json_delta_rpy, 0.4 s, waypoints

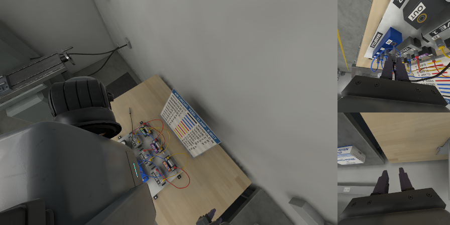R 299 -276 216, 68 1 -73, -18 97 -16, 31. L -53 142 112, 48 -42 -77, 75 65 12, 12. Base. Head 68 69. Camera 181 52 964, 14 34 -93, 93 -37 0

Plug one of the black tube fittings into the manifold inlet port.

{"left": {"position": {"x": -0.5, "y": 1.0, "z": -7.0}, "rotation": {"roll": 0.5, "pitch": -0.2, "yaw": 0.0}, "grip": 0.00}, "base": {"forward": 0.1, "left": 0.1, "turn_left": 0.0}, "head": {"pan": -0.1, "tilt": 0.0}}
